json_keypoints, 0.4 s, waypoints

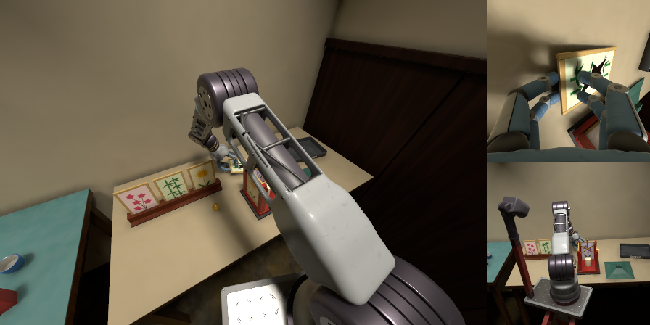R 914 139 797, 4 -50 -87, 6 -86 50, 28, tips 18 -22 146, 18 22 147, -18 21 146, -18 -22 146. Base. Head -9 43. Camera 286 177 1402, 72 -12 -69, -16 -99 0
{"arm": {"points": [908.8, 199.1, 900.9, 912.3, 159.7, 785.1, 915.4, 118.6, 809.0], "thumb": [18.1, -21.9, 146.3], "index": [18.4, 21.7, 146.6], "middle": [-18.4, 21.4, 146.5], "ring": [-18.4, -21.6, 146.3]}, "base": [0.0, 0.0, 0.000], "head": [-0.164, 0.755]}

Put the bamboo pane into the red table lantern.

{"arm": {"points": [906.0, 214.1, 970.9, 907.6, 173.9, 856.3, 914.1, 140.8, 874.4], "thumb": [18.1, -16.8, 145.3], "index": [18.4, 12.6, 144.6], "middle": [-18.4, 13.4, 144.5], "ring": [-18.4, -13.5, 144.3]}}
